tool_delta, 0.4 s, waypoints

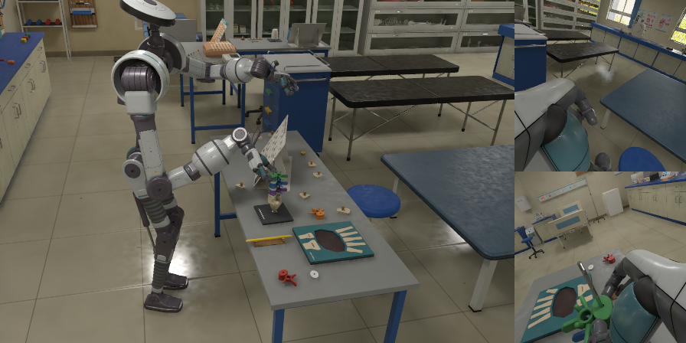R 110 1008 1870, 75 64 -16, -21 1 -98, 20, tips 24 30 133, 25 85 135, 9 55 79. L 236 814 2508, 65 71 -29, -40 -1 -92, 31, tips 24 -23 135, 24 -94 137, 9 -54 93. Base. Camera 1210, 2 46 89, 100 -3 0

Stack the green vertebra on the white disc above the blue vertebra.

R500500500501501501498t501500500i500499500m500500500 L500500500500500501501t501501500i500500499m500500500 B500500500
